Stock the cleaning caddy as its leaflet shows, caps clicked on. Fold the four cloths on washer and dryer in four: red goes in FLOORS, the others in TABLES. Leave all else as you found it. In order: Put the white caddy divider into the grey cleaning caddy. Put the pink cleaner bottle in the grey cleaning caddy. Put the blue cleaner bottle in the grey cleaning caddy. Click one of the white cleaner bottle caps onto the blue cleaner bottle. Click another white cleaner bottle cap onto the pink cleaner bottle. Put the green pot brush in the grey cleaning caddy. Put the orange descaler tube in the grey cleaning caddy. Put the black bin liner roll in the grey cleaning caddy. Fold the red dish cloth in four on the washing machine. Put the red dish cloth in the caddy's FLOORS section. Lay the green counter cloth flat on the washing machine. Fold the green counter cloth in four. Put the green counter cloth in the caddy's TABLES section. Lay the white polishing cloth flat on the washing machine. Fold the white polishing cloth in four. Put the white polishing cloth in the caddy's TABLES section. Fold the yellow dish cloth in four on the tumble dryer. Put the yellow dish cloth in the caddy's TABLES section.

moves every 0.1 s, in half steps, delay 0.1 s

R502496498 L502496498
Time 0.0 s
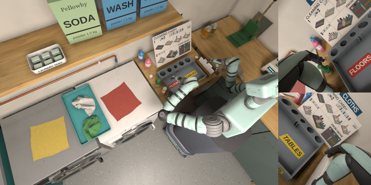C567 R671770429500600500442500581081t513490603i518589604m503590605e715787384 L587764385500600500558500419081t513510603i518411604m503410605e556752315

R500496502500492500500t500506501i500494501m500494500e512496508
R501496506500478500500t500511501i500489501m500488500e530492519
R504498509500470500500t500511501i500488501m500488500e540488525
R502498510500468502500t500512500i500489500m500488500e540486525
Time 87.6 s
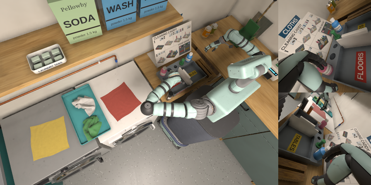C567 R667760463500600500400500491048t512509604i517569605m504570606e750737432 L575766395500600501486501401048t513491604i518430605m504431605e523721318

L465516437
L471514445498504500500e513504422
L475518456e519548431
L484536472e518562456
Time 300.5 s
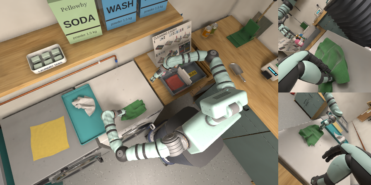C567 R547770394498600499413497451051t513508605i517571606m503571605e638712411 L482802329512599507416514447001t512469605i518454606m503456606e487745253

Li500489499m500489499
Lt500505500i500495500
hold
hold
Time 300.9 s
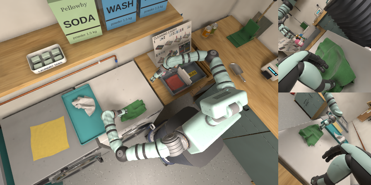C567 R547770394498600499413497451051t513508605i517571606m503571605e638712411 L482802329512599507416514447032t513483604i518438605m503439605e487745253

hold
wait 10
R479500478 L500484498t500505500i500495500m500495501
R455504456 L499474496t500509500i500491500m500491501
R445506448 L497472494
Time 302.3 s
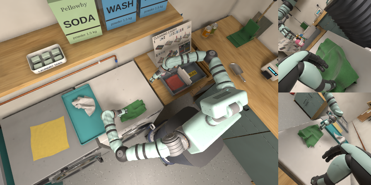C567 R543771391498600499413497451051t513508605i517571606m503571605e636712411 L481800329511599507416513447037t513485605i518436606m503436605e487744253

R445506448500502500500e435496480 L497470494m500495500
R445504446 L497470496
R447504447500502502500 L501470496
R449504449 L518468497498502500500
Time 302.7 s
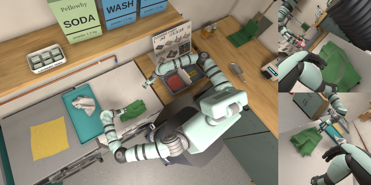C567 R530772379498600499413498451051t513508605i517571606m503571605e622711406 L480794328511599507416514447050t513492605i518429606m503429606e486741251

R449504449 L532466498497504505500
R447506449500502500500 L541468500497504505500
R447506449 L542468498497504505500
R447504449500502502500e443506456 L540468498497504505500
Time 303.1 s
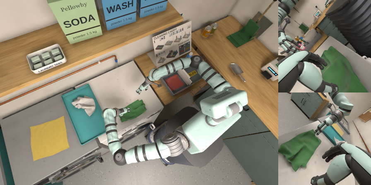C567 R518774368499600499412498453051t513508605i517571606m503571605e609713399 L487788328509600505415510449050t513492605i518429606m503429606e485737249

R447504449e446506453 L540466498497506505500
R447504447e445512448 L540466498497506505500
R452504452500502502500 L541468500497504505500
R472500471 L541468500497504505500
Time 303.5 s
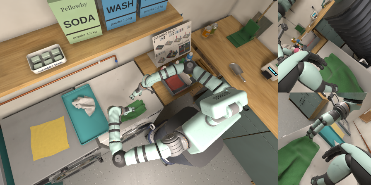C567 R505776357498600499412498453051t513508605i517571606m503571605e596714389 L495781327504600502413505452050t513492605i518429606m503429606e484732247

L538470499497504505500
L526478499
hold
hold
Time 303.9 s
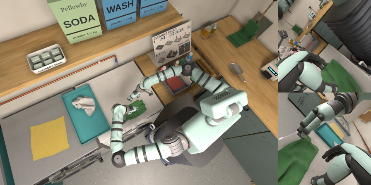C567 R503776355498600499411497454051t513508605i517571606m503571605e593715385 L501776327501600500412501453050t513492605i518429606m503429606e484729247

hold
hold
hold
hold
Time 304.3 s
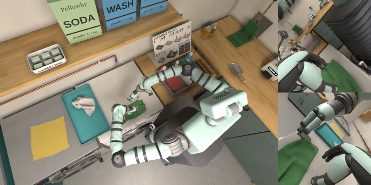C567 R503777354498600499411497454051t513508605i517571606m503571605e593715385 L501776327502600500412502453050t513492605i518429606m503429606e484729247

hold
R504496501
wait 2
R504498499 L504498499
R504508497e500534502 L504508501e499514504
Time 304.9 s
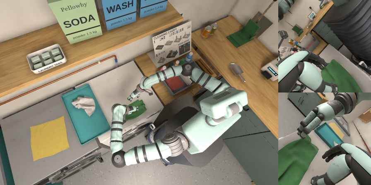C567 R503776355498600499411497454051t513508605i517571606m503571605e593715385 L501776327502600500412502453050t513492605i518429606m503429606e484729247

R504526499e502572508 L502524502e497530505
R502542502e502592510 L502540500e495544505
R500550502500500498500e500592508 L502550500500500498500e494550503
R502550500e498586509 L502550500e494548503
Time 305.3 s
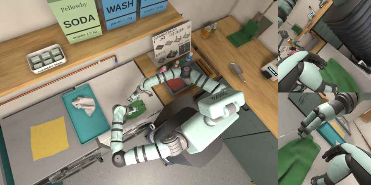C567 R503783355498600499411497454051t513508605i517571606m503571605e594728387 L501782327502600500412502453050t513492605i518429606m503429606e483734247

R504542497e498576511 L502542500e494544503
R504534497500500502500e498568511 L504536499e494540503
R504526499e498562511 L504528497500500502500e494534501
R504512499e496548511 L504512497e494524499
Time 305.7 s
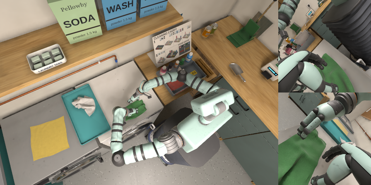C567 R503794355498600498411498454051t513508605i517571606m503571605e593745389 L501793328503600500412503453050t513492605i518429606m503429606e482744247

R504498499e497524505 L504498499
hold
hold
hold
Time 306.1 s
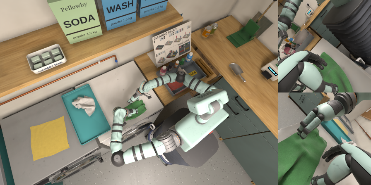C567 R503795355498600499411498454051t513508605i517571606m503571605e593751391 L500795328502600500412502453050t513492605i518429606m503429606e481746247

hold
R484504483500498500500 L509504502500498500500
R467508466502494500500 L515508505500496502500
R461508459502494500500 L517510503500496502500
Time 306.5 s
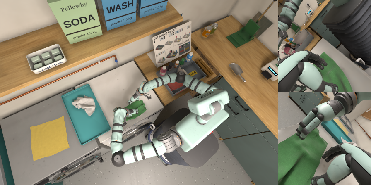C567 R502795353498600498412498453051t513508605i517571606m503571605e592751389 L501795328502600500412502453050t513492605i518429606m503429606e481747247

R466510462500496502500 L517510503502494502500
R481516475500496502500 L513516502
R497520493e490502482 L506522501
R502524502e497500493 L504524501
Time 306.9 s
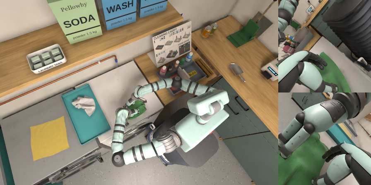C567 R494799346498600499414498449051t513508605i517571606m503571605e584752379 L504799328501600501413502450050t513492605i518429606m503429606e482749246

R504522501e497504494 L504522501
R504516499e497504494 L502518500
R504510499e497498496 L502510498
R504508499e497498494 L502508498
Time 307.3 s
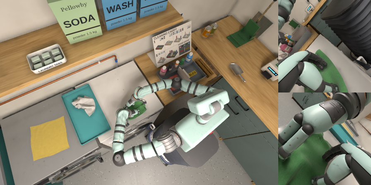C567 R494804346498600499414498449051t513508605i517571606m503571605e584752378 L504804329501600501413502450050t513492605i518429606m503429606e483753247

R504506499e497498494 L502508500
R504504499
hold
hold
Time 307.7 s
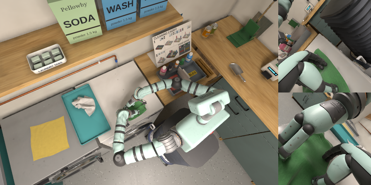C567 R494805346498600499414498449050t512508605i517571606m503571605e584751378 L504805328500600501414501450051t512492605i518429606m503430605e483753247

Rt501505500i500496500m500495500 Lt500495500i500504500m500505500
hold
Ri500496500m500495500 Lt500495500i500504500m500505500
Ri500495500m500495500 Lt500495500i500505500m500505500
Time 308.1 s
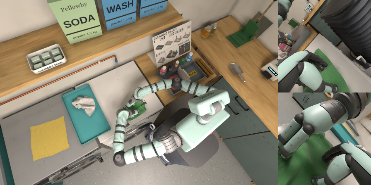C567 R494805346498600500414498449046t512509604i517568606m503567605e584751378 L504805328500600501414501450047t512491605i518432606m503433605e483753247

Rt501505500i500495500m500495500 Li500505500m500505500
Ri500495500m500495500 Lt501500500i500505500m500505500
Ri500494500m500495500 Li500506500m500505500
Rt500505500i500494500m500495500 Li500506500m500505500
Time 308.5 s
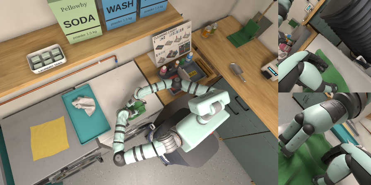C567 R494805346498600500414498449039t512511604i517563606m503562605e584751378 L504805329501600501414501450041t512491605i518437606m503438605e483753247

Ri500494500m500496500 Li500506500m500505500
Rt500505500i500493499m500496500 Li500507500m500505500
Rt500505500i500493499m500496500 Li500507500m500505500
Rt501506500i500494500m500496500 Li500507500m500505500
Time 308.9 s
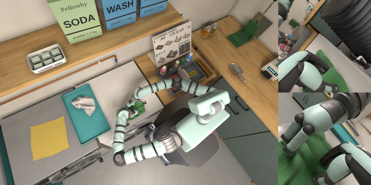C567 R494805346498600500414498449030t512513604i517555605m503556605e584751378 L504805329501600501414501450035t512491604i518443606m503444605e483753247

Ri500496500m500496500 Li500507500m500505500
Rt501506500i500496500m500496500 Li500507500m500505500
Rt500506500i500495500m500496500 Li500507500m500506500
Rt500506500i500495500m500495500 Li500507500m500506500
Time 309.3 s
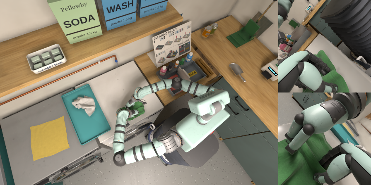C567 R494805346498600500414498449022t512517605i517550605m503552605e584751378 L504805329501600502414502450029t513491605i517451606m503449606e483753247

Rt500507500i500495500m500495500 Li500508499m500506500
Rt500507500i500494500m500495500 L502506498498500500500i500508498m500506500
Rt500507500i500494499m500495500 Lm500506500
Rt500508500i500494499m500495500 Lm500505500
